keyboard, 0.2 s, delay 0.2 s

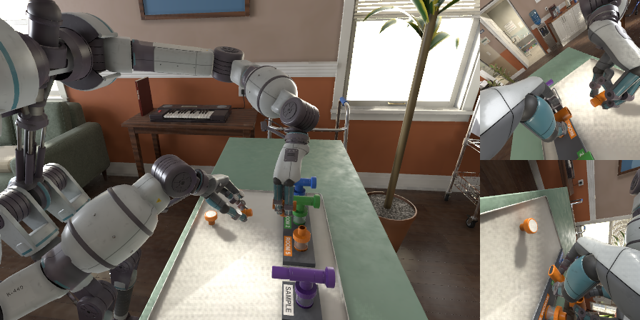R -6 479 667, 69 71 -10, 15 0 99, 9, tips 22 38 153, 23 78 154, 9 56 78. L 107 447 649, -1 100 0, 24 0 97, 19, tips 22 -39 153, 29 -78 154, 5 -78 154. Base. Camera 592, -1 43 90, 100 3 0

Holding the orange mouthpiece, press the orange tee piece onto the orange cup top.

R> x9 L> d10 f6 s8 x15
